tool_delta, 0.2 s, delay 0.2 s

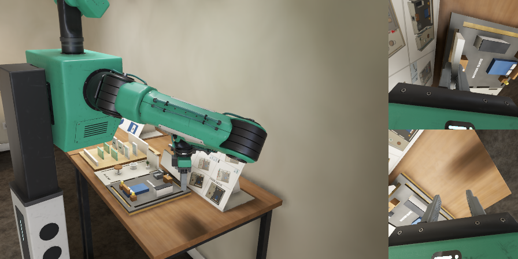R -22 603 1093, 0 100 1, 9 1 -100, 52. L -47 652 1335, -22 98 -3, -78 -19 -60, 9. Base. Camera 757, 1 33 94, 100 -3 0

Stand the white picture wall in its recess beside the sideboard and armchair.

R500500500500500500500 L504500518500500499491 B500500500
